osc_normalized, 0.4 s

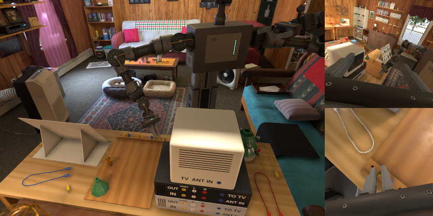R 318 -454 817, 46 27 -85, 50 -86 0, 12. L 382 97 1391, 12 -98 -14, -99 -12 0, 110. Camera 1217 -547 1600, -83 13 -54, 17 98 -3

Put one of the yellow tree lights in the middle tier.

[0.223, 0.364, 0.224, -0.004, -0.002, 0.294, 0.86, 0.000, 0.000, 0.000, 0.000, 0.000, 0.000, -1.00]
